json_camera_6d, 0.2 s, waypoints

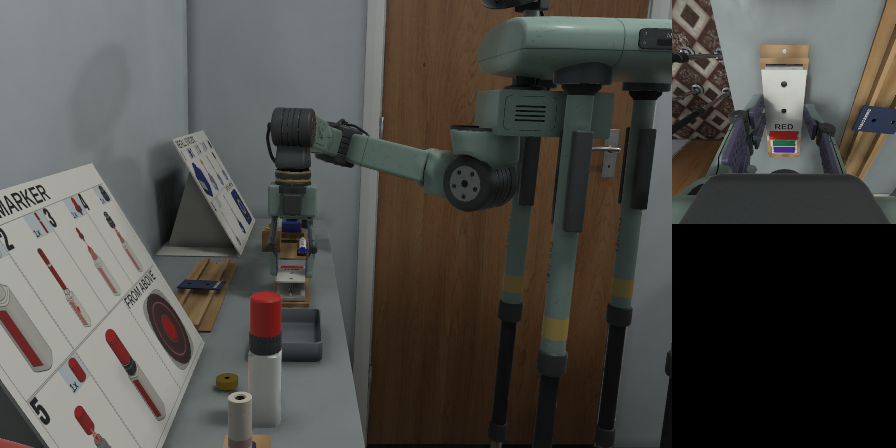R -80 74 1111, -3 98 19, -100 -2 -6, 49. Base. Camera 359, 3 -98 -20
{"arm": {"position": [-0.080, 0.074, 1.111], "rotation": [0.051, 0.194, -0.980, -0.998, -0.020, -0.056], "gripper": 0.049}, "base": [0.000, 0.000, 0.000]}

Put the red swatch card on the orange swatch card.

{"arm": {"position": [-0.080, 0.078, 1.112], "rotation": [0.050, 0.194, -0.980, -0.998, -0.020, -0.055], "gripper": 0.041}, "base": [0.000, 0.000, 0.000]}
